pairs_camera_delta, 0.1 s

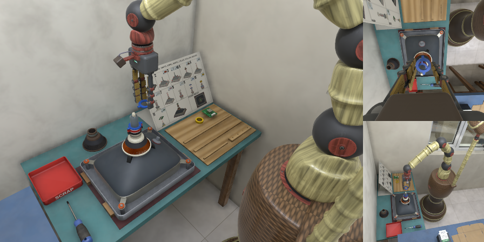R -125 -74 862, -5 77 64, 66 50 -55, 44. Base. Camera 834, 5 -77 -63

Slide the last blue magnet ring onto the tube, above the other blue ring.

position x=-33 y=+12 z=-19 rotation rx=-0.4 ry=-0.2 rz=+0.3 grip=-9 | base forward=+0 left=+0 turn_left=+0.0
